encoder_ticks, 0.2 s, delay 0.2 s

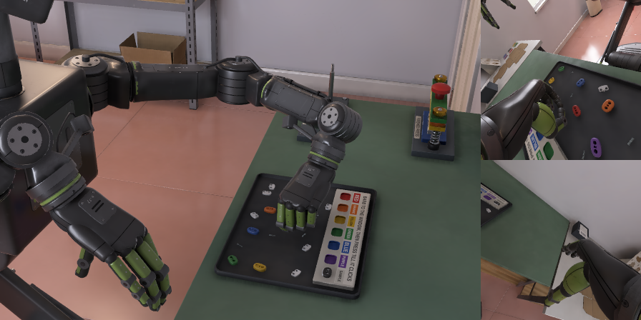R joints 113 72 -73 128 -92 95 -125, 384 -275 211, 0 0 -100, 100 0 0, 96, tips 15 -12 123, 21 106 124, 4 106 125, -13 107 122, -28 104 102. L joints 83 37 -80 71 120 -85 -77, 507 151 20, -1 -2 -100, 35 93 -2, 0, tips 17 -40 107, 19 -53 109, 7 -43 69, -10 -41 61, -21 -40 55. Torso joints 247. Base. Camera 745 -843 789, -28 81 -52, 94 33 0
3331,2867,1213,3499,1003,3129,622,96,15,-12,123,21,106,124,4,106,125,-13,107,122,-28,104,102,2993,2466,1140,2857,3414,1078,1167,0,17,-40,107,19,-53,109,7,-43,69,-10,-41,61,-21,-40,55,247,0,0,2048

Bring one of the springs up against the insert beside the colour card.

3328,2869,1211,3501,999,3125,622,96,15,-12,123,21,106,124,4,106,125,-13,107,122,-28,104,102,2982,2603,1149,2853,3415,1136,1292,0,18,-43,105,19,-49,107,7,-43,69,-10,-41,62,-21,-40,55,249,0,0,2048
